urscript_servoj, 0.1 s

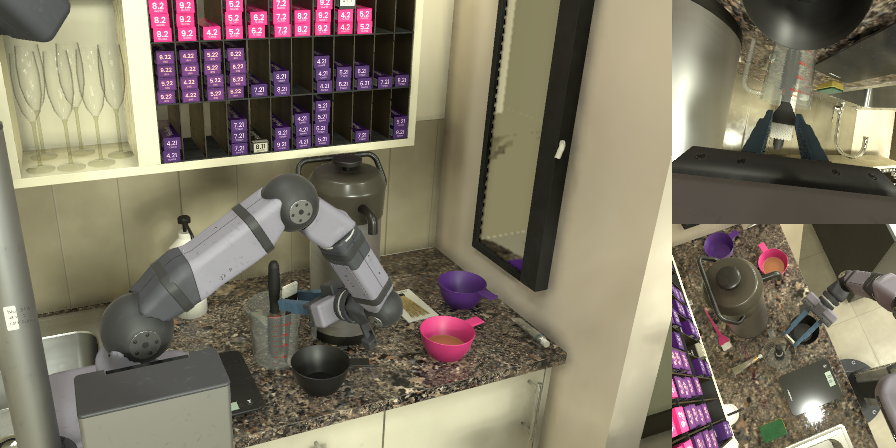R joints 84 51 98 66 81 -152, 342 -344 179, 87 35 -35, -38 92 -4, 41. Torso joints 919. Camera -850 63 909, 84 -36 -40, -38 -92 2
servoj([1.4709, 0.8892, 1.7028, 1.1506, 1.4078, -2.6467])
rq_move(173)
set_torso([0.919])

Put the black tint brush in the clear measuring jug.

servoj([1.4713, 0.8921, 1.6998, 1.1504, 1.4113, -2.6429])
rq_move(193)
